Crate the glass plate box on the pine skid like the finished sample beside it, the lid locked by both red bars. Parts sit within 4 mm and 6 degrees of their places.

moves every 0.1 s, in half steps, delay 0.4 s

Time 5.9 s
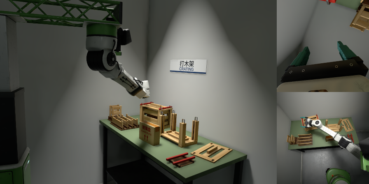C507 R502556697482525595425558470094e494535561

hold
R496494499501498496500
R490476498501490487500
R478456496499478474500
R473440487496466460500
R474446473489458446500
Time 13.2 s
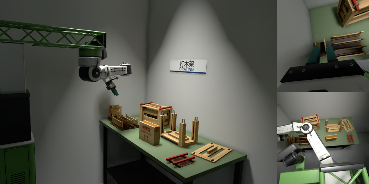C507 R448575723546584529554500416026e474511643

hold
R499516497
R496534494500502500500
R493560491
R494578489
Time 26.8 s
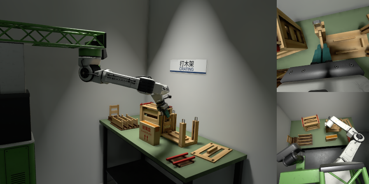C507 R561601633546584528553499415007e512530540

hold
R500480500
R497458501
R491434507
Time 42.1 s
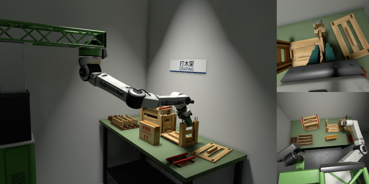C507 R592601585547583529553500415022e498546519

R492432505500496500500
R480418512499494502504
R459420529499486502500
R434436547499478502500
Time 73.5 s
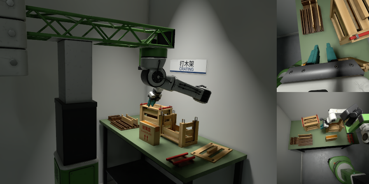C507 R523583643470583546584500554026e600545559

R428548575504500501500
R428548575506500502500
R427548572506500502500
R429546573506500502500
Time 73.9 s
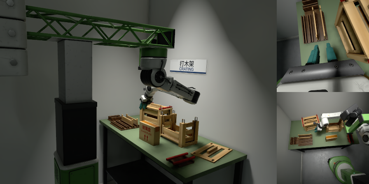C507 R508592659469582548584500554026e587549575

R432544570506500502500
R439542564
R453534548502502501500
R470522533
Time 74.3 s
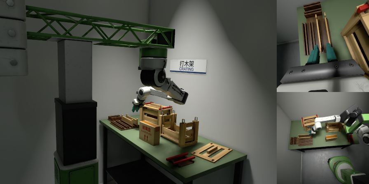C507 R492602674467580550584500554026e571553588

R487512516
hold
R502500501
hold
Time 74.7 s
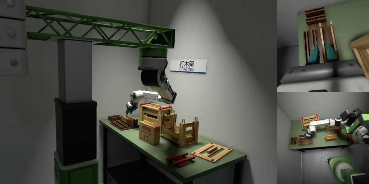C507 R479611687467579552584500554026e554554596

hold
hold
hold
R502500501
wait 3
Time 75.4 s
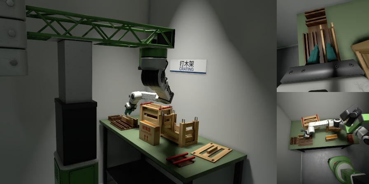C507 R477612690467579552584500554026e551555598

R497516503
R495534509
R491548512
R490550513
R493542512
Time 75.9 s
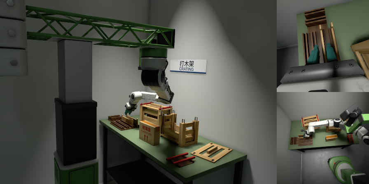C507 R477612690467579552584500554026e551555598

R495530509
R496516505
R497506501
hold
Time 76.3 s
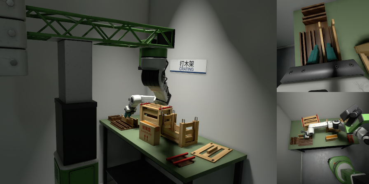C507 R476621692467579552584500554026e545558598

R503500499500500500474
hold
R500498500
hold
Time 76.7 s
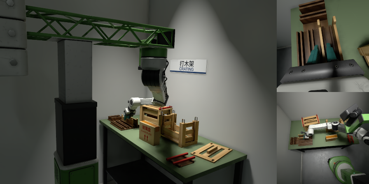C507 R475625693467579552584500554026e542559598

hold
hold
R500498500
R500488500
R500474500
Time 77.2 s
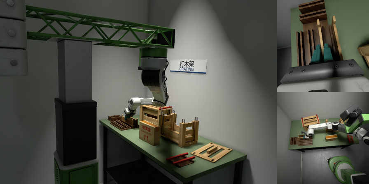C507 R475625693467579552584500554008e542559598

R500458500
R501448498
R501454498
R500468500
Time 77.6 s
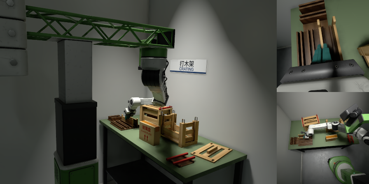C507 R475625693467579552584500554007e542559598

R498484499
hold
hold
hold
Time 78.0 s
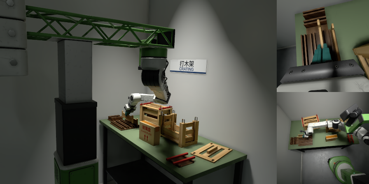C507 R475615693467579552584500554007e546555599

hold
hold
R498498499
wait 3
R512488492
R525474484
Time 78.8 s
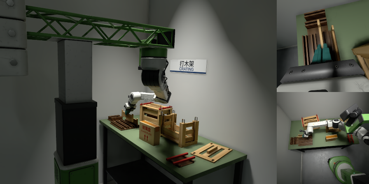C507 R475613693467579552584500554007e546554599

R545454472
R559442463
R569432456e584488466
R572430453
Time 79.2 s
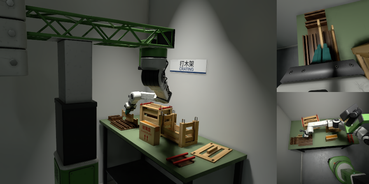C507 R476612692467579552584500554007e547554599

R575426452
R575426452
R572428453
R572428453
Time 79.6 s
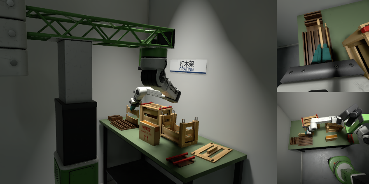C507 R489599684467578552584500554007e562551594

R577432451
R580438448
R586450445
R589460442
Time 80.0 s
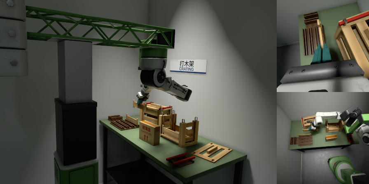C507 R504584674467578552584500553007e578547585

R592472441
R594482440
R594492440
R595498438e534518406
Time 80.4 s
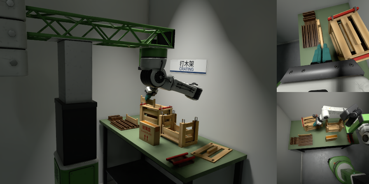C507 R521572663467578552585500553007e592542573

R595500438e527518408
R594500440e523514408
R594502440e518510410
R594504440e511514412
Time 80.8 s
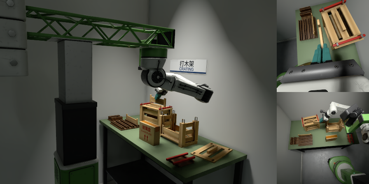C507 R541569651467578552584500554007e603542555

R595508438e505514416
R594512440e500516418
R589518442e496516428
R580520450e494514438
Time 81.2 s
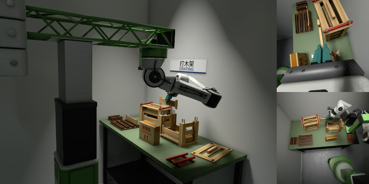C507 R561570638467578552584500554007e608546535

R560516461e494510455
R541512473e496506473
R520506486e497504486
hold
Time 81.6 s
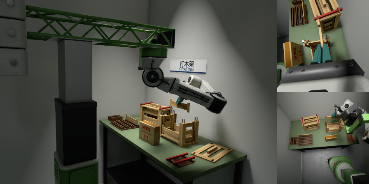C507 R580573625466578552584500554007e608549517

hold
hold
R500506500499500497500
R500512500497500497500
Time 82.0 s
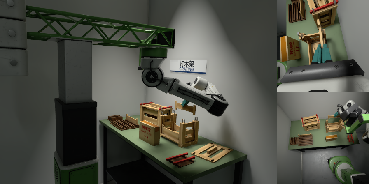C507 R588575620466578552584500554007e607551510

R499514502498500499500
R499516502502500501500
R497526501
R500534500
R500534500
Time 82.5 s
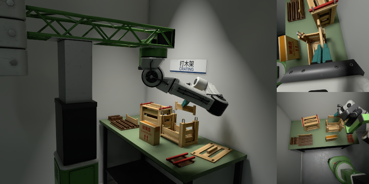C507 R588576620468579551584500554007e607551510

R501526498
R498524499
R500530500
R500546500
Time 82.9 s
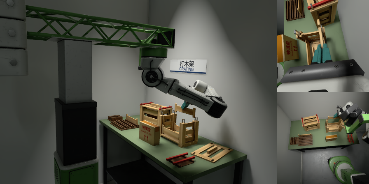C507 R587581621467579552584500554007e605554510

R500560500
R498560499
R500550500
R501538498
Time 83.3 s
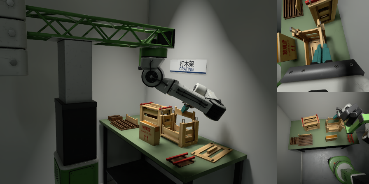C507 R587588621467579552584500554007e603557509

R500524500
R500512500
hold
hold
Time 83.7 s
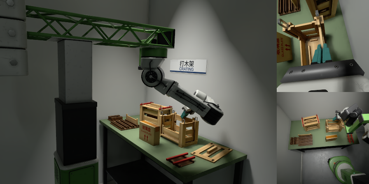C507 R587600621467579552584500554007e600563508

hold
R500500500500500500515
hold
hold
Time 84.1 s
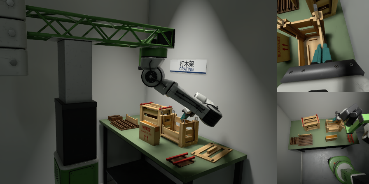C507 R587603621467578552584499554007e599565508

hold
hold
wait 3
R500492500
R500478500
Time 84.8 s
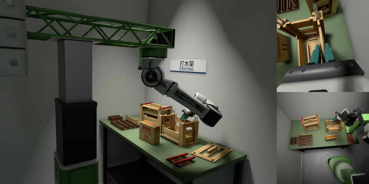C507 R588603621467579552584500554022e599565508

R498460499
R498442499e516476504
R500430500e519470507
R500426500e520466508
R500434500
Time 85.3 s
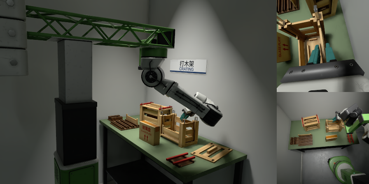C507 R588601621467579552584499554022e600564508

R500452500
R500472500
R498488499
hold
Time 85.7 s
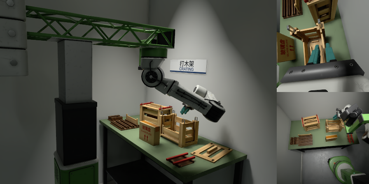C507 R588588621467579552584499554022e603558509

R500500500
hold
hold
B495503500
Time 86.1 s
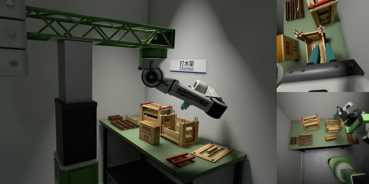C507 R587581621467578552584500554022e605554510

B487509500
B478515500
B470520500
B464524500
B459528500
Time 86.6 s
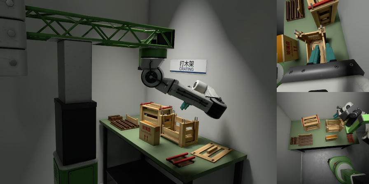C507 R586581621467578553584500554022e604554510

B457530500
B456530500
B457528500
B461526500
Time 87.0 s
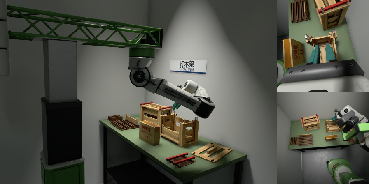C507 R569581621467578552584500554022e589554510

B466523500
B473518500
B481512500
B491506500
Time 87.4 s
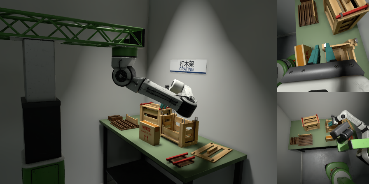C507 R546581622467578553584499554022e566554511

hold
hold
hold
R497500501
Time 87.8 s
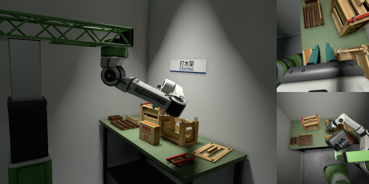C507 R533581622467579553584499554022e551554511

R490506515
R481514533
R466524555
R454530574
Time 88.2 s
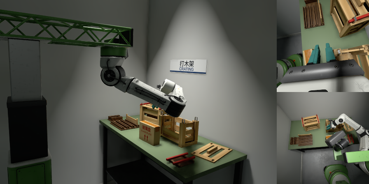C507 R533581622467578553584499554022e551554511

R447534587
R445536590500500500503
R443538592
R443540592
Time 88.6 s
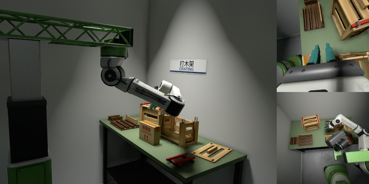C507 R528585631467579552584500554022e551555517

R443538592
R443538592
R442538593
R444538594
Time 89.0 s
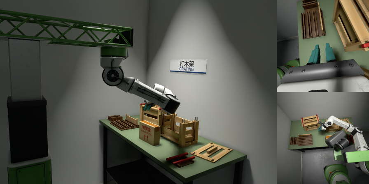C507 R516593650467579552584500554022e549556536

R445536592
R445536592
R446536589
R451532582
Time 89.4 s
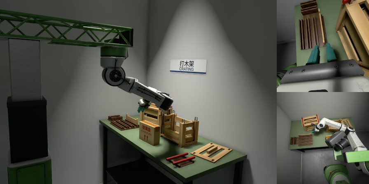C507 R504601669467579552584500554025e542557556

R463524563
R475516542
R489506522
hold
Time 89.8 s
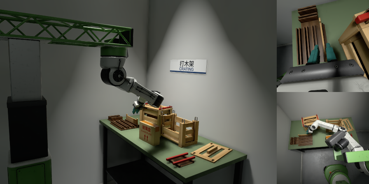C507 R493609688467579551584500554025e530557575

R502498501
hold
hold
R496516505
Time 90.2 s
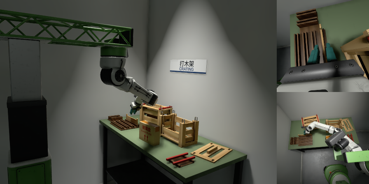C507 R488612696467579552584500554025e521556584

R489534511
R486548514
R488550515
R491544512
R494532510
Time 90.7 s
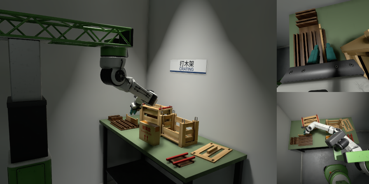C507 R488614697467579552584500554025e520556585

R498516506
R497506501
hold
R500500500500500500475
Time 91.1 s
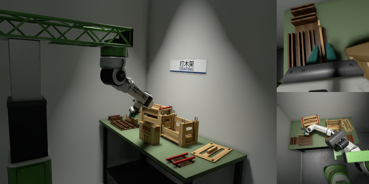C507 R486624700467579552584500554025e512560588

hold
hold
hold
hold
hold
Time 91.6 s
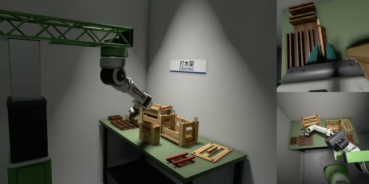C507 R486625700467579552584500554025e510560589

R500496500
R500486500
R500472500
R501458498
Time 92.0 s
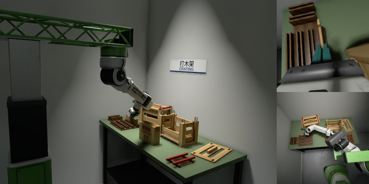C507 R486625700467579552584500554007e510560589

R501450498
R500454500
R500468500
R498482499
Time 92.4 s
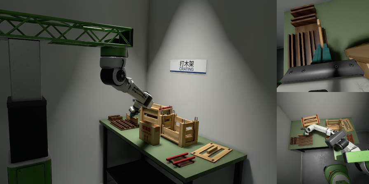C507 R486622700467579552584500554007e511559589

hold
hold
hold
R509488488
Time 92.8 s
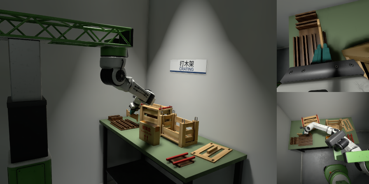C507 R486614700467579552584500554007e516556588

R521474474500502500500e534502473
R536456456
R545446445
R553438435
R555434431
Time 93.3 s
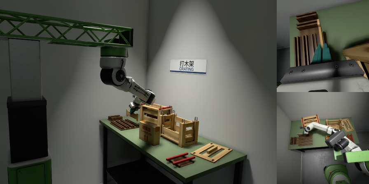C507 R486613699467579552584500554007e517555588

R555432429
R556430427
R556432427
R555432429
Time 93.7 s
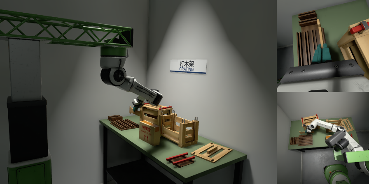C507 R495602688468579553585499553007e530554576

R556434427
R559436426
R562444423e531488431
R564454420e526494427
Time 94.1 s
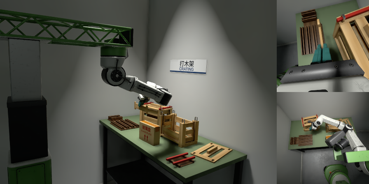C507 R506588673468579553585499553007e542550562

R567464417e522496421
R568474415e517500417
R568486413
R570494414
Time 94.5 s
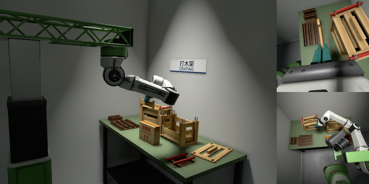C507 R519575658468579553585500553007e550546547

R570498414
R570504414
R568510413
R568514413
